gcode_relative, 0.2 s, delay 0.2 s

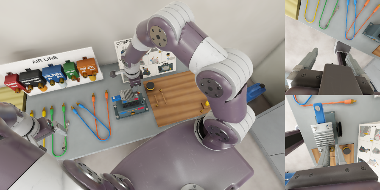R 447 -90 212, -1 -1 -100, 97 -23 0, 20. L 352 316 321, 0 0 -100, 0 -100 0, 94. Base. Camera 63 97 906, 41 -25 -88, -52 -85 0

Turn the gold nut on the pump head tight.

T1 G91 G1 X0.0 Y0.0 Z0.0 A0.0 B0.0 C24.0 S20.3
